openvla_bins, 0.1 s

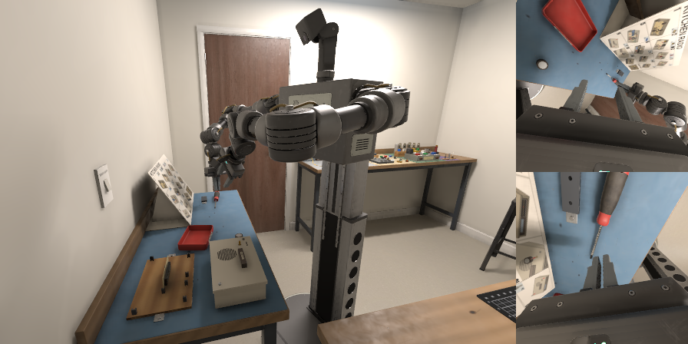R -224 89 1259, 7 99 15, 79 -14 59, 6. L -132 24 882, -39 59 71, -45 -79 41, 52. Base. Camera 518, 0 -96 -27

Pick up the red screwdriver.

125 131 136 140 145 138 97 128 128 128 128 128 128 119 128 128 128
